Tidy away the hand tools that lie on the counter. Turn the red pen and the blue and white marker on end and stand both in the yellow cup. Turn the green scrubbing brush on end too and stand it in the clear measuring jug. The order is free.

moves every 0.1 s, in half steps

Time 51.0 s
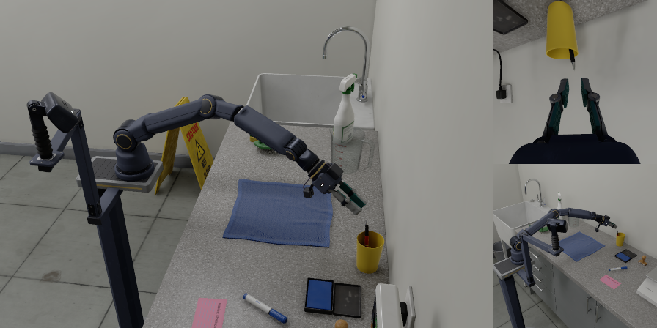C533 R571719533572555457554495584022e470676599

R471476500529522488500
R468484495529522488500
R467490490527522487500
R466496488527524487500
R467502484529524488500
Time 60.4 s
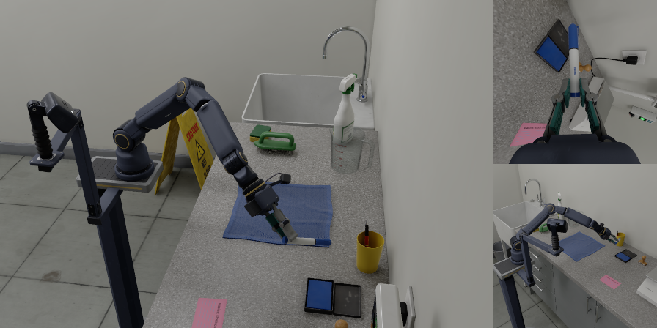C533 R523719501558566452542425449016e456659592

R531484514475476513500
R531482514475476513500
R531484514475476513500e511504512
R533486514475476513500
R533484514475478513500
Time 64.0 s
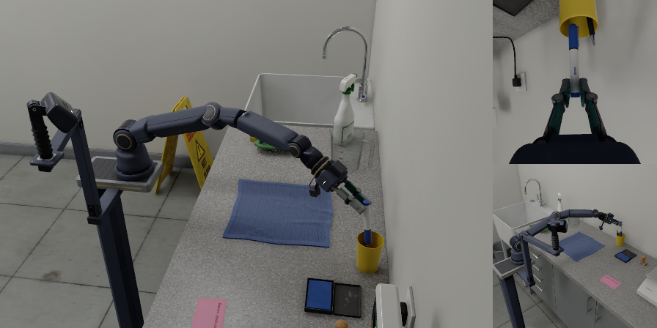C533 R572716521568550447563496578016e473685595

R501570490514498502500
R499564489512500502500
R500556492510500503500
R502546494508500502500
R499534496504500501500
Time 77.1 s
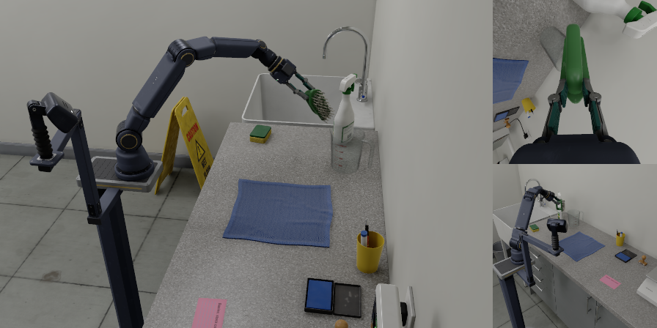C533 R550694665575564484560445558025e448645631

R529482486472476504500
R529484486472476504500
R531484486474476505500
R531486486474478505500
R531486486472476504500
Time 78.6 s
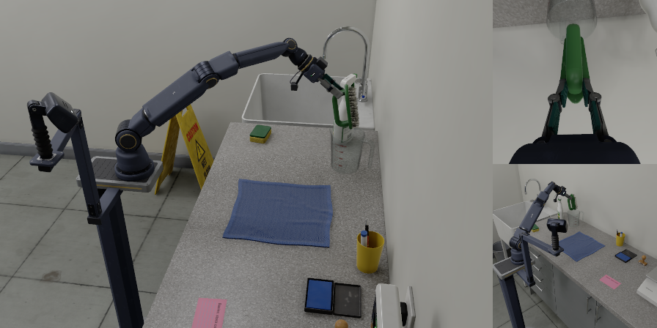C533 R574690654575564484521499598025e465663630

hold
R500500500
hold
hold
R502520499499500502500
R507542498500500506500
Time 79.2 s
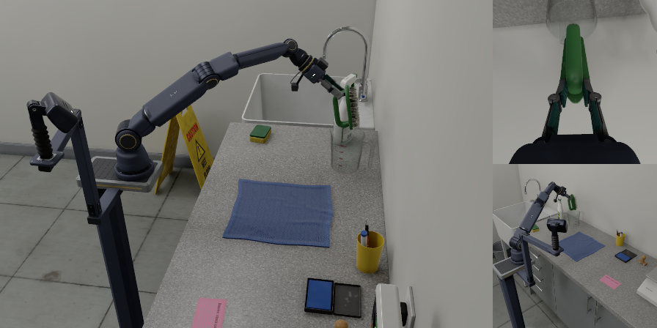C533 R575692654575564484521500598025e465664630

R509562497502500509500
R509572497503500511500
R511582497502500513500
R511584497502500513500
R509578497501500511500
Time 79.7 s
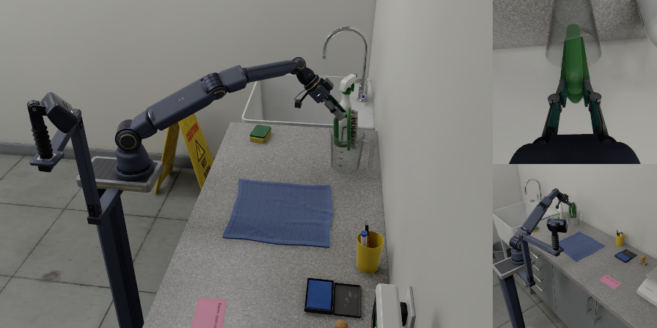C533 R578715653566574485521500598025e473676630

R509568497502500509500
R507554498502500507500
R506544500
R504532499
R502522499
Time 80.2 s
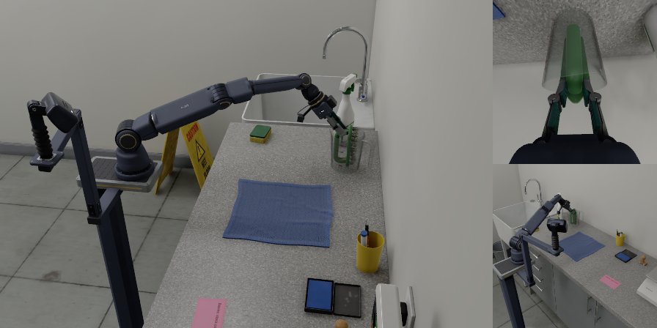C533 R579727652563576486521500598025e475682630

R501512498
hold
hold
R500500500499500502513
hold
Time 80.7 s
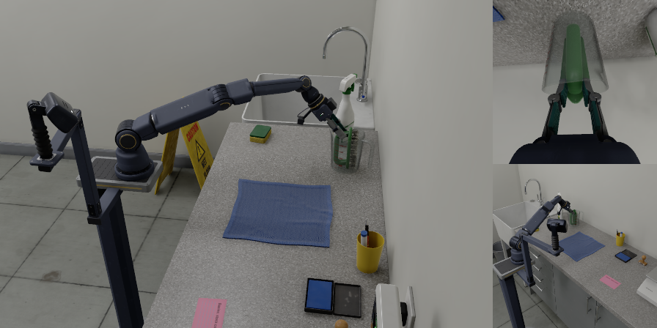C533 R580728652563577486521500598025e475682630

hold
hold
hold
hold
R496490499
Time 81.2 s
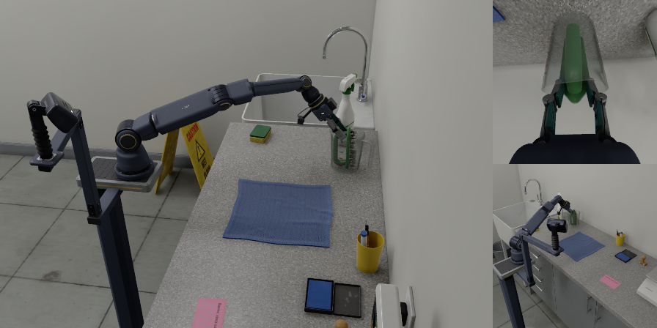C533 R580728652563577486521500598039e475683631

R489470501
R477450506
R462436509e470432489
R449432512500500500532e460422486
R440438511e455424482
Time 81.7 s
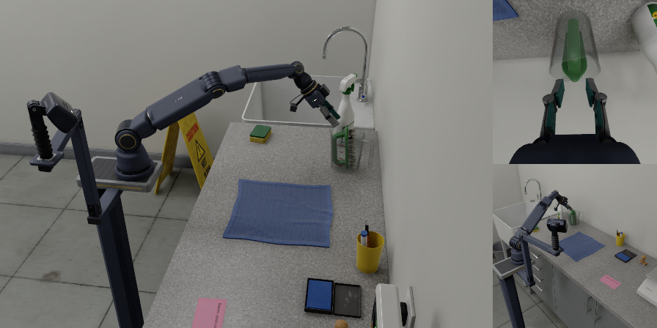C533 R571714654563576486521500598039e469668628

R438450513500500500540e455432484
R442460514500500500540e457444489
R450470512501500502540e464456494
R460480509501500502540
R475488505499500502540
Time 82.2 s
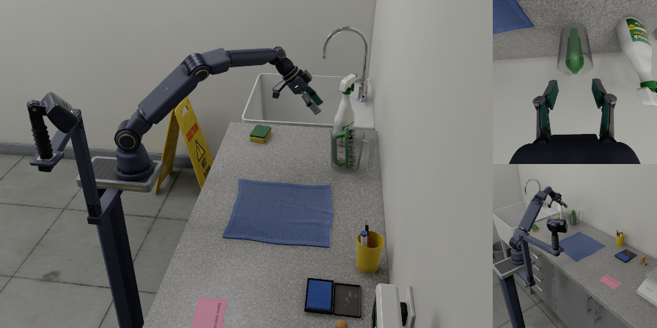C533 R557704657563576486521500598064e458653625

R489496503
R498500501500500500500
hold
hold
hold
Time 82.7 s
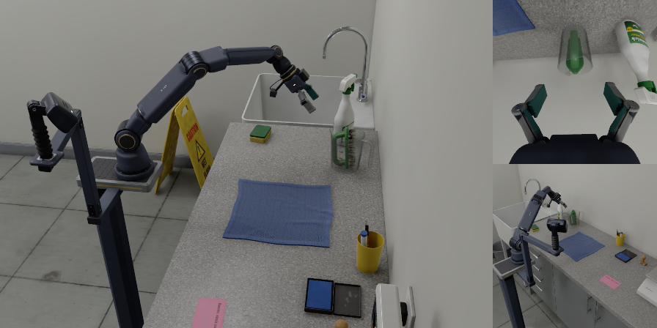C533 R555703657563577486521500598095e457653625

hold
hold
hold
hold
hold
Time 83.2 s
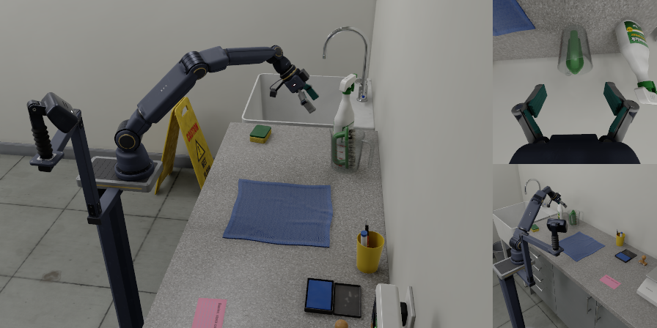C533 R555703657563577486521500598095e457653625

hold
hold
hold
hold
hold
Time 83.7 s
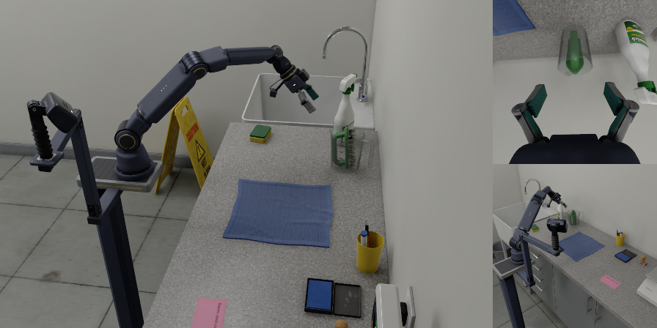C533 R555703657563577486521500598095e457653625

done
